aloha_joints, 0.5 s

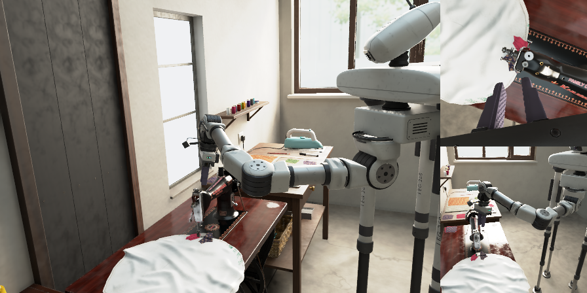R joints 8 89 72 86 104 106 -78, 653 -434 1010, 19 -4 -98, -20 -98 0, 23. Torso joints 634. Camera 1022 838 1467, -32 -92 -24, -94 34 -5
[0.134, 1.552, 1.250, 1.495, 1.814, 1.853, -1.362, 0.20, 0.634]

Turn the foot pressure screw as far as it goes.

[0.275, 1.671, 1.407, 1.071, 1.576, 1.762, -1.344, 0.20, 0.631]
